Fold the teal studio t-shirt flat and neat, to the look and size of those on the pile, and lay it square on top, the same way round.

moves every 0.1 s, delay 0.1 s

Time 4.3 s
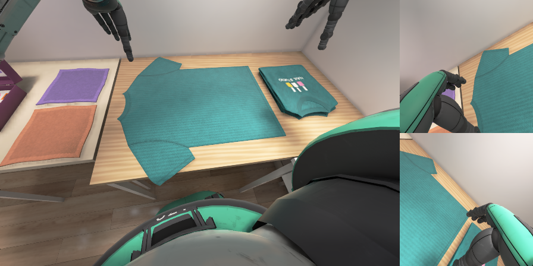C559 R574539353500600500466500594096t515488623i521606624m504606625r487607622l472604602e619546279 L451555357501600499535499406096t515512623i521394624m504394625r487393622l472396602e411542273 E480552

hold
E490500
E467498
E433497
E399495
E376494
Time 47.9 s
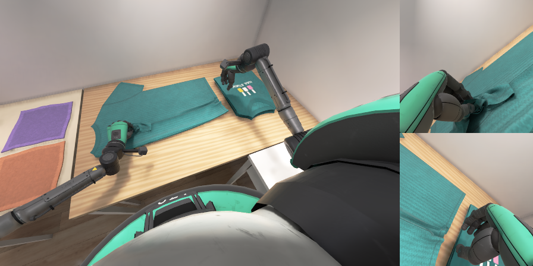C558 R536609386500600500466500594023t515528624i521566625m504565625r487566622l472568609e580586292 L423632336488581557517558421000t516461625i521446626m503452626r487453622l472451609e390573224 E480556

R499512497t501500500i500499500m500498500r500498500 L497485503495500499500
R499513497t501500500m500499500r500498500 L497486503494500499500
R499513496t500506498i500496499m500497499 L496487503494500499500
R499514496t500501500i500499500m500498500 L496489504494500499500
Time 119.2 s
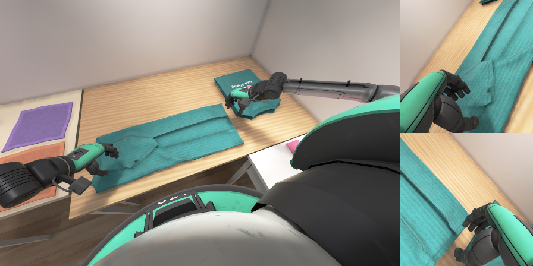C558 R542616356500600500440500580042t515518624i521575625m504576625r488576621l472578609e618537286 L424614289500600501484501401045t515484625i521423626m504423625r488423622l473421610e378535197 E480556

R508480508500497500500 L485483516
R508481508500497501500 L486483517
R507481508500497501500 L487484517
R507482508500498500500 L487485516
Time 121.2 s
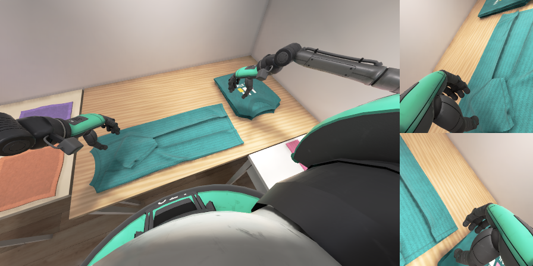C558 R545602367500600500425500566046t515517624i521577625m504577625r488578621l472579609e617540289 L428601306500600501471501404045t515484625i521423626m504423625r488422622l473421610e376539211 E480556

R493504509501491500500e491514510 L532502506500507500500
R493504510501491500500e490513511 L534503506500508500500
R492504510500491500500 L535504506500509500500
R492505509500490500500 L535504506500509500500
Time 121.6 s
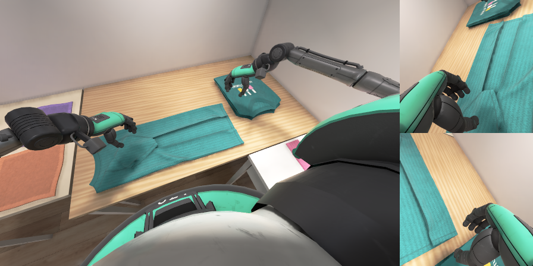C558 R542603371500600500417500555046t515517624i521577625m504577625r488578621l472579609e613546293 L442602308500600500461500408045t515484625i521423626m504423625r488422622l473421610e377544221 E480556

R492505509500490500500 L537504506500509500500
R493505509500490500500 L538504506500509500500e510510532
R493506509500490500500 L538505507500509500500
R493506508501489501500 L538505507501509500500
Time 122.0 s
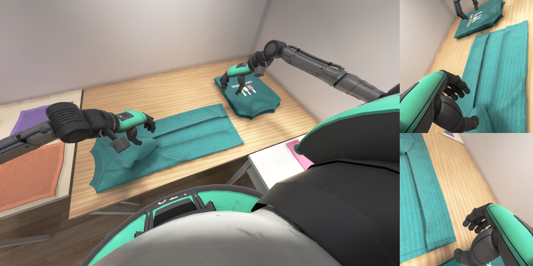C558 R538606375500600499410500543046t515517624i521577625m504577625r488578621l472579609e607553297 L457604311500600500449500414045t515484625i521423626m504423625r488422622l473421610e381549234 E480556

R494506508501489500500 L539506507501509500500
R494506507500489500500 L540505506500509500500
R494507506500489500500 L540505507500509500500
R495507505500489500500 L541506507500509499500
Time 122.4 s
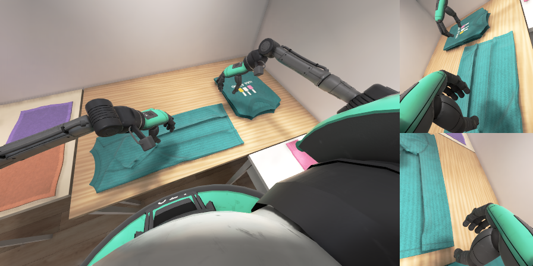C558 R536608378500600500404500528046t515517624i521577625m504577625r488578621l472579609e601557302 L473607314500600500438500421045t515484625i521423626m504423625r488422622l473421610e387554247 E480556

R496507505500489500500 L542507507500509499500e524508530
R496507504500489500500 L543507506500508500500e527507530
R496508502500490500500 L544507507501508500500e530507529
R497507502501491500500 L545508507501508500500
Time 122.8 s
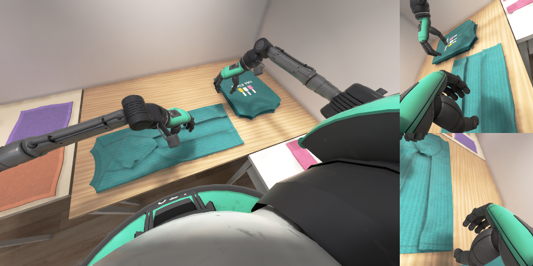C558 R534612380500600499401500513046t515517624i521577625m504577625r488578621l472579609e595560306 L490609317500600500429500430045t515484625i521423626m504423625r488422622l473421610e398558260 E480556

R497508501501493500500 L545509507501508500500
R497508501500494500500 L544509507500508500500
R497508501500494500500 L543510507500507499500
R498508501500494501500 L541510507500507499500
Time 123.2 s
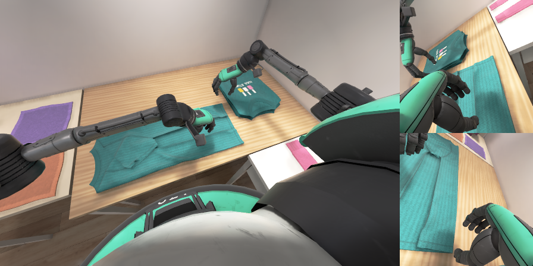C558 R532615381500600500400500502046t515517624i521577625m504577625r488578621l472579609e590562308 L508613320499600500421500438045t515484625i521423626m504423625r488422622l473421610e412561270 E480556

R498509501500494501500 L539510506501507499500
R497509501500495500500 L536509506501507500500
R497509500500495500500 L533510506501507500500e531500512
R498509500500495500500 L529510506500507500500
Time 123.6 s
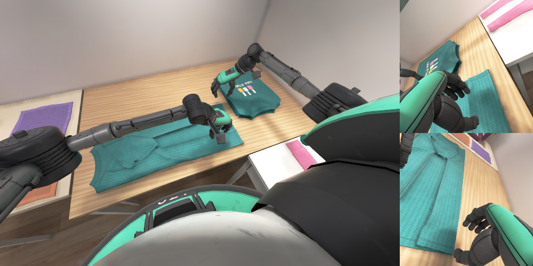C558 R531619381499600500400499493046t515517624i521577625m504577625r488578621l472579609e586563310 L525618322500600500415500447045t515484625i521423626m504423625r488422622l473421610e426564277 E480556

R498509500500495500500 L526510506500507499500
R498509500500495500500 L523509505500506499500
R498509500500495500500 L520509504501505499500
R498508500500495500500 L517509504501504500500
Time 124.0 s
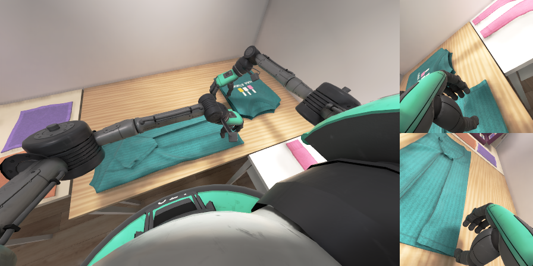C558 R531623381499600499401499486046t515517624i521577625m504577625r488578621l472579609e583564311 L536622325500600500411500455045t515484625i521423626m504423625r488422622l473421610e438564280 E480556

R498508500500496500500 L514509504
R498508499500496500500 L512508504501502499500
R498508499501496500500 L511508503
R499507500501496500500 L510508503500502499500
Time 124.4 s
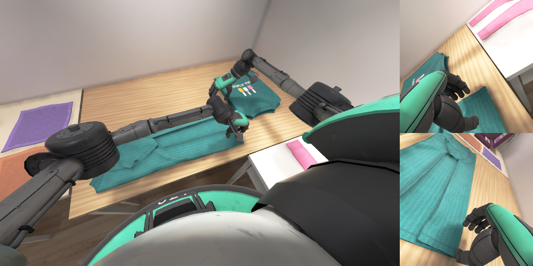C558 R530626381498600499402498480046t515517624i521577625m504577625r488578621l472579609e579565313 L542625327500600501409501459045t515484625i521423626m504423625r488422622l473421610e445565280 E480556

R499506500500497500500 L508508502
R499505500500497501500 L506507502501501499500e509509495
R499505499500497501500 L505506502501501499500e508510494
R499503499500498500500 L503504501e506506496
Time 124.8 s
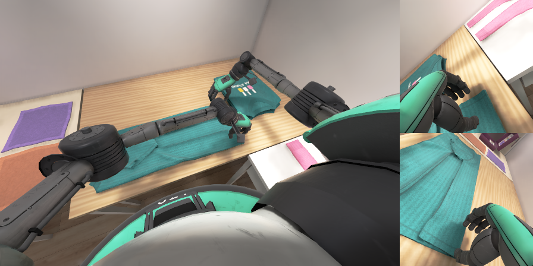C558 R529629381498600499403498475046t515517624i521577625m504577625r488578621l472579609e576565313 L546629328502600501408502461045t515484625i521423626m504423625r488422622l473421610e450567279 E480556

Le503502499
L500499500500500500500
hold
L500500500
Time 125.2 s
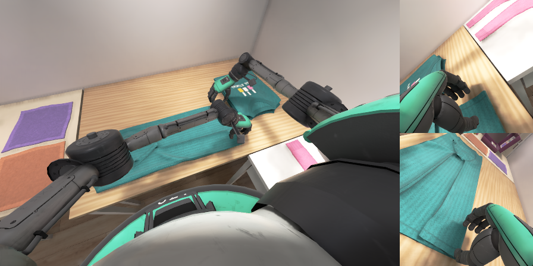C558 R529630381498600499404498473046t515517624i521577625m504577625r488578621l472579609e575565314 L547630328502600501408502462045t515484625i521423626m504423625r488422622l473421610e451569278 E480556

R500502500 L500502500
R499503499 L500504499
R499505499 L500505499
R499506499 L500506499
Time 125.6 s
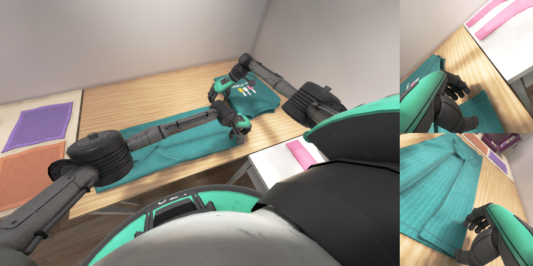C558 R529631381498600499404498473046t515517624i521577625m504577625r488578621l472579609e575566314 L547631328502600501408502462045t515484625i521423626m504423625r488422622l473421610e451569278 E480556

R499507499 L500507499
R498507499 L500508499
R498508499 L500509499
R499508499 L500509498
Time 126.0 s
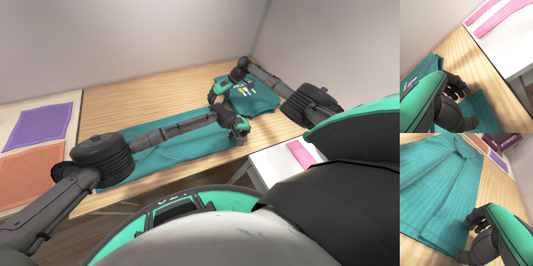C558 R528634380498600499404498473046t515517624i521577625m504577625r488578621l472579609e574566314 L547634328502600501408502462045t515484625i521423626m504423625r488422622l473421610e452570277 E480556

R499507499 L500508498
R499507499 L499508499
R499507499 L499507499
R499507499 L500507499
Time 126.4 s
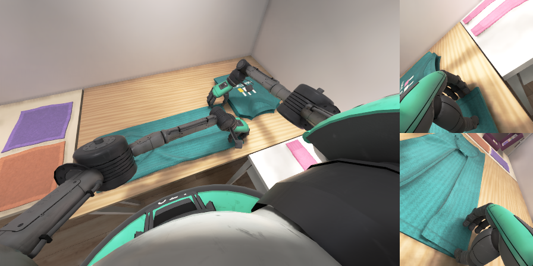C558 R528638380498600499404498473046t515517624i521577625m504577625r488578621l472579609e572567314 L547638327502600501408502462045t515484625i521423626m504423625r488422622l473421610e453572276 E480556

R499506499 L500506499
R499505499 L500505499
hold
Lm500499500
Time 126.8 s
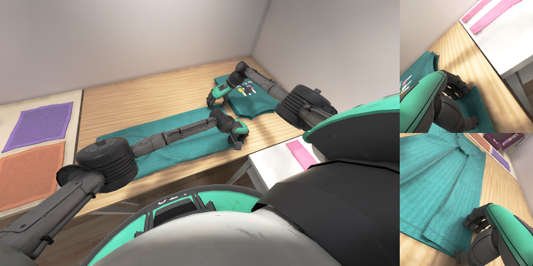C558 R528639380498600499404498473047t515516624i521577625m504577625r488578621l472579609e571568314 L547640327502600501408502462045t514483625i521423626m504423625r488422622l473421610e453572276 E480556

Li500499500
Lt501500499
hold
Rt500501501 Li500500499
Lt502501500
hold
Rt500502500
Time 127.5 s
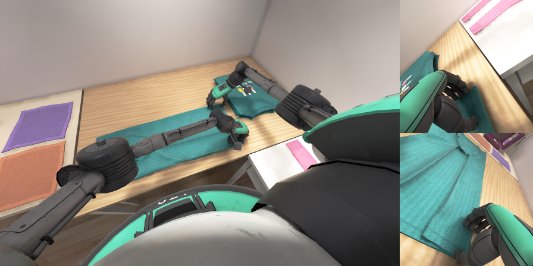C558 R527639380498600500404498473047t515516625i521577625m504577625r488578621l472579609e571568314 L547640327502600501408502462046t515484624i521423625m504423625r488422622l473421610e453572276 E480556

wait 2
R499503499t500504500i500498500m500498501r500498500l500499500 L499502500t501499500i500501500m500502500r500502500
R498503499t500506499i500495500m500495500r500495500l500496500 L497502500t500496500i500504500m500505500r500505500l500503499
R497503499t500506500 L496502499
R496503498t500506500i500496500m500495500r500495500l500496500 L496501499t500496500m500505500r500505500l500503500
R496503498i500496500m500495500r500495500l500496500 L496502499t500496501i500503501m500505501r500505500l500505500
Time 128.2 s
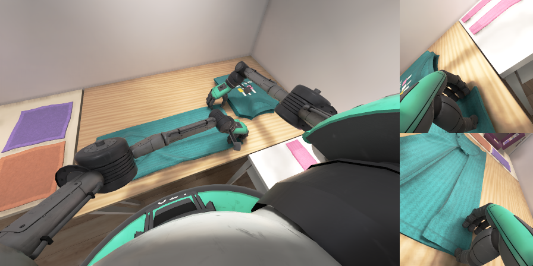C558 R527639380498600500404498473040t515518624i521573625m504574625r488574621l473576609e571568314 L546640327502600501408502462040t515481624i521426625m504426625r488426622l473423609e453573276 E480556

R497503498t500505500i500496500m500495500r500495500l500496500 L496502499i500503501r500505500l500505500
R497503498t500506500i500496500m500495500r500495500l500496500 L496502499t500497500i500504500m500505500r500505500
R497503498t501507499i500496500m500495500r500495500l500495500 L495502500t501496500i500505500m500506500r500505500l500505500
R497503498i500496500m500495500r500495500l500495500 L495502500t501496500i500505500m500506500r500505500l500505500
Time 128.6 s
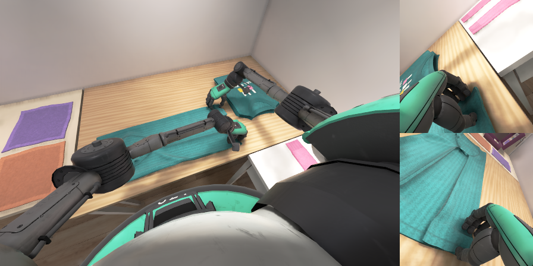C558 R525639379498600500404498473032t514521625i521569625m504568625r488568621l473572609e571568314 L545640326502600502408503462032t514477624i521429625m504431626r488432622l473428609e451573275 E480556

R497503498t501506500i500496500m500495500r500495500l500495500 L496502499t500497500i500504500m500506500r500505500l500505500
R497503498i500496500m500495500r500495500l500495500 L496502499t500496500i500505500m500506500r500505500l500505500
R497503498t500504500i500496500m500495500r500495500l500494500 L496502499t500496500i500505500m500506500r500505500l500505500
R497503498t500507500i500496500m500495500r500495500l500494500 L495502499i500505500m500506499r500505500l500505500
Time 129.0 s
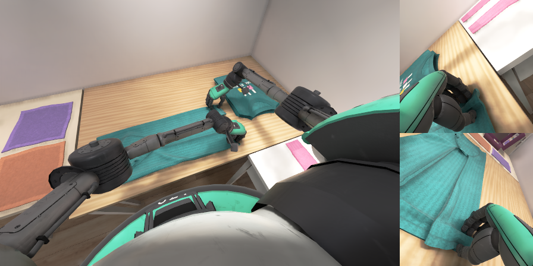C558 R524639379498600500404498473022t515526625i521564625m504562625r488562621l473566609e571569313 L544640326502600502408503462021t515472624i521434625m504437626r488438622l473434609e449573275 E480556

R497503498i500496500m500495499r500495500l500494500 L495502499t500496500i500505500m500506499r500505500l500505500
R498503499t501507499i500496500m500494499r500495500l500494500 Lt500496500i500505500m500506500r500505500l500505500
Rt501508499i500496500m500495500r500495500l500494500 Lt500496500i500506500m500505500r500505500l500505500
Rt501508499i500495500m500495500r500495500l500494500 Lt500496500i500506500m500505500r500505500l500505500
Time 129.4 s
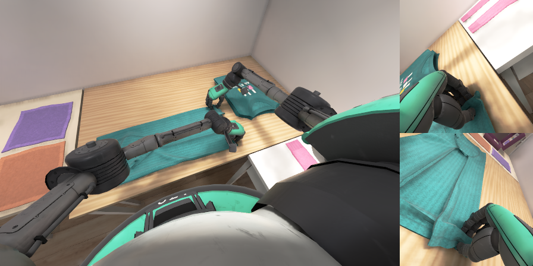C558 R523639378498600500404498473014t514529625i521559625m504557625r488556622l473558610e571569313 L543640325502600502408503462012t515468624i521440626m504443625r488444622l472440609e448573275 E480556

Rt500502500i500495500m500495500r500495500l500494500 Lt500494500i500507500m500506500r500505500l500505500
Ri500494500m500494500r500495500l500494500 Li500508499m500506499r500506500l500505500
Ri500493499m500494499r500496500 Lt500492499i500509498m500507499l500505500
Ri500492499m500493499 Lt500492498i500507498m501503498l500505500
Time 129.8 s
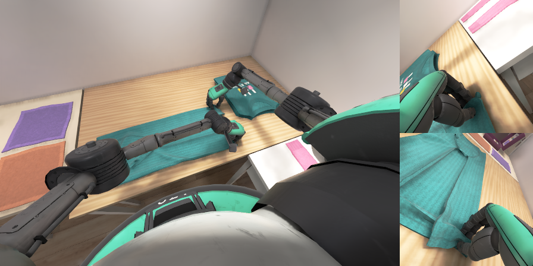C558 R523639378498600500404498473009t515530625i521556626m504554626r488550622l472551610e571569313 L543639325502600502408503462006t515467625i521444627m504448626r487450622l472447609e448573275 E480556

Rt500505499m500496499 Lt501483495i499510496m501505497
Rt501514497i500494498m500496498 Lt502475491i498514494m501507496
Rt502523493i499490496m501494496 Lt502473490i498516494m501508496
R501502500t503528490i499487494m501492496 L499501500
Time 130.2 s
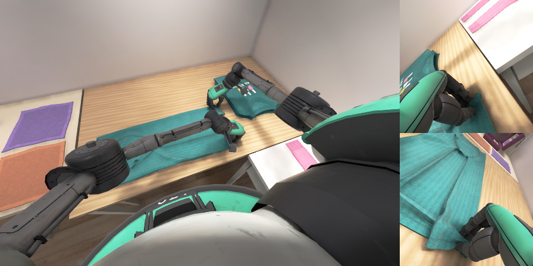C558 R523639378498600500404498473006t515530625i521552626m504550626r488547622l473549610e571569313 L543640325502600501408503462004t515466625i521447626m504449626r487452622l472451609e448573275 E480556

R498496499 L497495500t503474490
R495490498 L495488499
R493483497 L493482497
R491479496e510494500 L492479496
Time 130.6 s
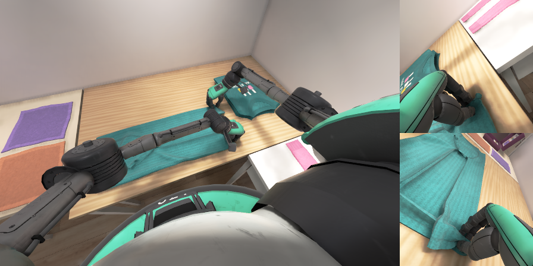C558 R522637378498600499404498473004t515533625i523552626m504551626r488548622l473549610e572569313 L541637325502600501408502462003t515466625i520448626m505449626r487452622l472451609e446573275 E480556

R489477495e509494502 L490477495
R488476496 L489476495e482490505
R486476495 L487476494
R484475495 L485475494
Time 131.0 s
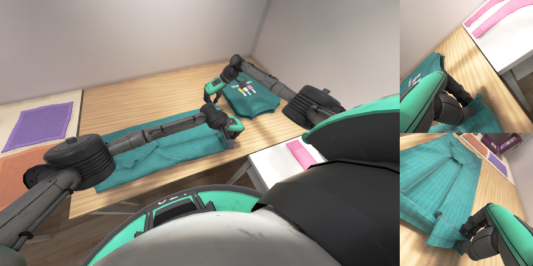C558 R518628376498600500404498473004t515533625i523552626m504551627r488548622l473549610e576567313 L538628323502600501408503462003t515466625i520448626m505449626r487452622l472451609e439570277 E480556

R482474493 L482474494
R481473492 L480473492
R480473492 L479473492
R479473492 L479473491
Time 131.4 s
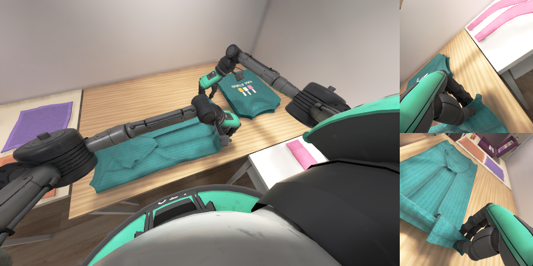C558 R511618374498600500404498473004t515533625i523552626m504551627r488548622l473549610e577565313 L530618320502600501408503462003t515466625i520448626m505449626r487452622l472451609e430566276 E480556

R477473491 L478473491
R477473491 L477473492
R476472491 L476473491
R476472491 L476473491
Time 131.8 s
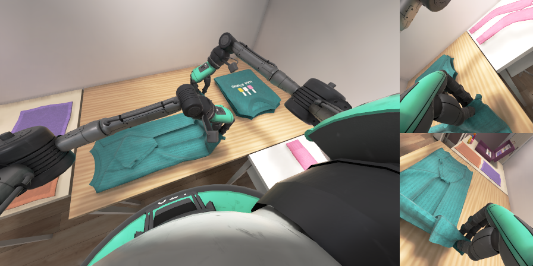C558 R502607370498600500404498473004t515533625i523552626m504551627r488548622l473549610e576563315 L521606317502600501408503462003t515466625i520448626m505449626r487452622l472451609e420562275 E480556

R475473490499500500500e491491507 L476473490
R476474490 L475475490
R475476490 L474476491
R474478490 L474478490e477486489
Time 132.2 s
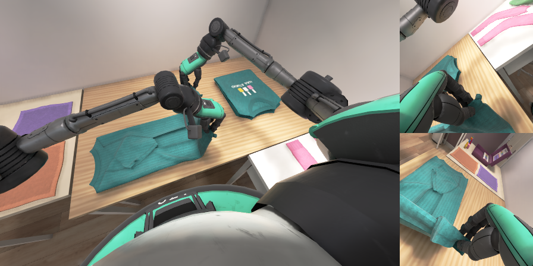C558 R492596366498600499404498473004t515533625i523552626m504551627r488548622l473549610e572560318 L511596313502600502408503462003t515466625i520448626m505449626r487452622l472451609e411558271 E480556

R474480491 L475480490
R475482491 L475482490
R475485490 L475485490
R475485490 L475486491
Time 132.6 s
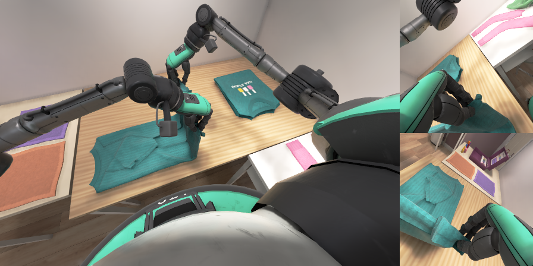C558 R481587363498600499404498473004t515533625i523552626m504551627r488548622l473549610e566558320 L501587309502600501408503462003t515466625i520448626m505449626r487452622l472451609e401553266 E480556

R475487490 L475488491
R477488491 L476489491
R478490492 L478490491
R480491492 L480491492
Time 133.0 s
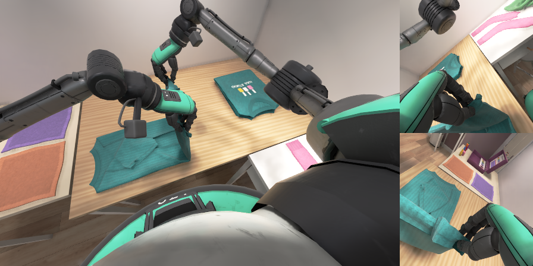C558 R471582359498600499404498473004t515533625i523552626m504551627r488548622l473549610e559557322 L490582305502600501408503462003t515466625i520448626m505449626r487452622l472451609e394551259 E480556

R482493493 L482493493
R485495494 L484495494
R491497496 L491497496
R497498499 L497499499
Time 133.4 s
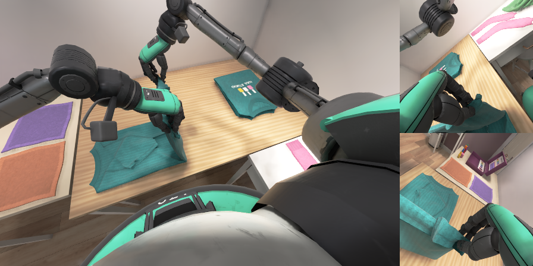C558 R463579356498600499404498473004t515533625i523552626m504551627r488548622l473549610e554555322 L483579303502600501408503462003t515466625i520448626m505449626r487452622l472451609e388549252 E480556

hold
L501500500500500501500
hold
hold
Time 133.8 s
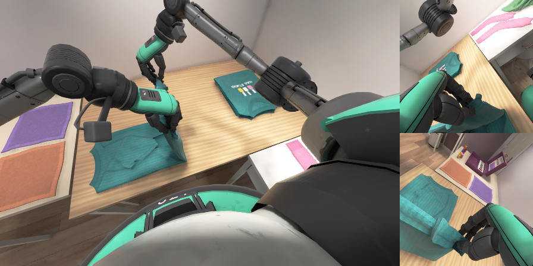C558 R463579356498600499404498473004t515533625i523552626m504551627r488548622l473549610e553555322 L482579302502600501408502462003t515466625i520448626m505449626r487452622l472451609e388549251 E480556

hold
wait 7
R502500500 L501499501 B500500501
R504500501 L503499501 B500501503
R506499501500501500500 L505500501500501500500 B500502504
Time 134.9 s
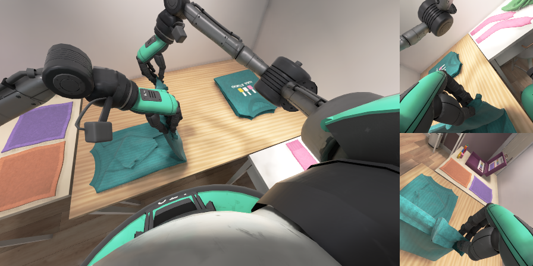C558 R463579356498600499404498473004t515533625i523552626m504551627r488548622l473549610e553555322 L482579302502600501408502462003t515466625i520448626m505449626r487452622l472451609e388549252 E480556

R508499502 L506500501500502500500 B500503506
R510500502500502500500 L506500501 B501503508
R513500503 L508499502500502500500 B501504510
R515500504500502499500 L511500503500502500500 B501505511
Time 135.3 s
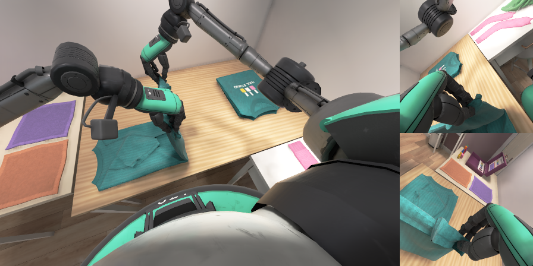C558 R466579357498600499403497475004t515533625i523552626m504551627r488548622l473549610e556556322 L484579303502600501407502464003t515466625i520448626m505449626r487452622l472451609e390549254 E480556

R517500505500503499500 L513500503500503500500 B500506513
R519499504500503500500 L514500502500503500500 B501506515
R521499504500503500500e521499497 L515499502500503499500 B501507516
R523500504500503500500 L516499502500503499500 B501507517
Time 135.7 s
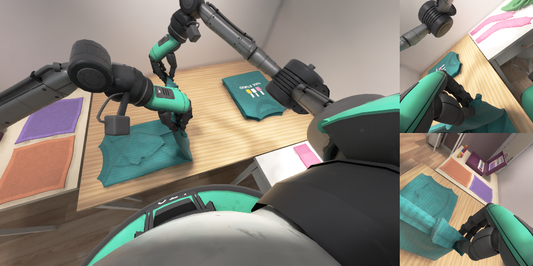C558 R473579358498600499402498479004t515533625i523552626m504551627r488548622l473549610e562556321 L489579304502600501406502467003t515466625i520448626m505449626r487452622l472451609e393550259 E480556

R525500505500504500500 L517500503500504500500 B500508519
R527500505500504500500 L519500502501504500500e514496516 B501508520
R528499505500504500500 L520499502501504500500e515497516 B501509521
R529500504500504500500 L521499502500504500500e516499516 B501509522
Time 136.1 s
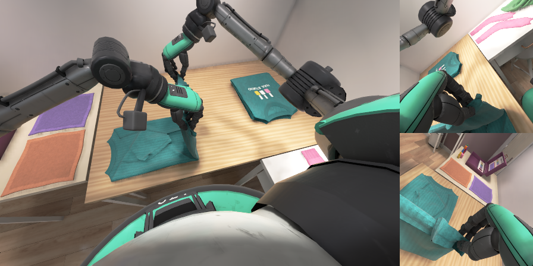C558 R483579360498600500401498484004t515533625i523552626m504551627r488548622l473549610e571556320 L496579305502600501404502472003t515466625i520448626m505449626r487452622l472451609e398550264 E480556

R530500504499505499500 L521500503500505500500 B501510523
R531499503499505499500 L522500502500505500500 B501510524
R532499503500505500500 L523499501500505500500 B501510525
R534500503500505500500 L524499501500505500500 B501510525
